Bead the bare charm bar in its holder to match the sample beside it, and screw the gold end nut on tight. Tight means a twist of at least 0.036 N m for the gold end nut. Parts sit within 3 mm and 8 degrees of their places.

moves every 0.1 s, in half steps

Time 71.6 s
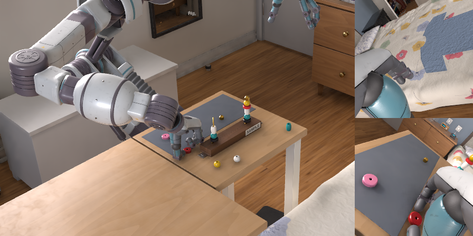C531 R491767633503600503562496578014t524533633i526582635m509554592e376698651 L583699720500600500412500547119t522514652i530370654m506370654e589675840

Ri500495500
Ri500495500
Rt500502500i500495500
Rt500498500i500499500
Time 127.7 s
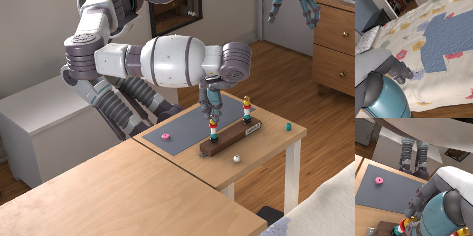C531 R513735635500600500466500594005t522546653i534571654m509572654e421683642 L583699720500600500412500547119t522514652i530370654m506370654e589675840

R496500498502600501500t501509498e412508503
R496500500503610499500t501510497i499495499m499494498
R495498502501612498500t501511497
R495500502501612498500
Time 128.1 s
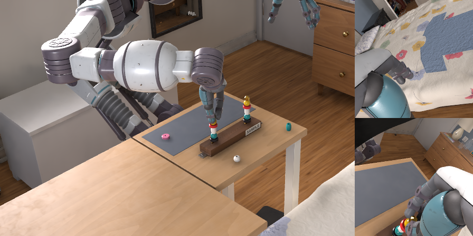C531 R512735635499600499537501593004t521546653i534571655m508571655e402686643 L583699720500600500412500547119t522514652i530370654m506370654e590675840

R495500502502610496500i498494498
R495500502502608496500
R496500503500602496500
R498500504499592497500
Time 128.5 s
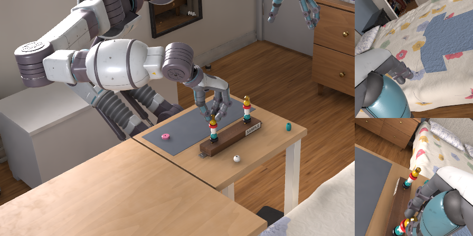C531 R511735635499600500590501543005t521546653i534571655m508571655e382690648 L583699720500600500412500547119t522514652i530370654m506370654e590675840

R498500504499586497500
R501500503501582498500
R501500503499582497500
R501500503498582499500
